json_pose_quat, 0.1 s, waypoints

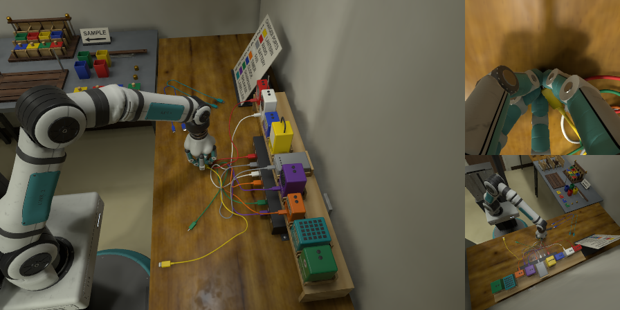R 494 339 18, 0 0 -100, 60 -80 1, 15, tips 0 -11 147, 9 -2 149, 12 12 148, -13 13 149, -10 -2 148. Base. Camera 511 -348 906, 8 62 -78, 99 -12 1
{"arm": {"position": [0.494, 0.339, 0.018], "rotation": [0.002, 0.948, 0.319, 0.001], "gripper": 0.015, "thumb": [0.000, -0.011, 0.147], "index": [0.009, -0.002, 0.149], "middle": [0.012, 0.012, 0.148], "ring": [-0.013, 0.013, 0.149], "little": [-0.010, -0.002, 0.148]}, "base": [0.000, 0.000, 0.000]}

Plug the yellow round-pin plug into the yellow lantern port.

{"arm": {"position": [0.485, 0.353, 0.017], "rotation": [0.005, 0.947, 0.320, 0.000], "gripper": 0.001, "thumb": [0.000, -0.005, 0.147], "index": [0.008, -0.002, 0.147], "middle": [0.007, 0.010, 0.146], "ring": [-0.007, 0.010, 0.146], "little": [-0.003, -0.001, 0.149]}}
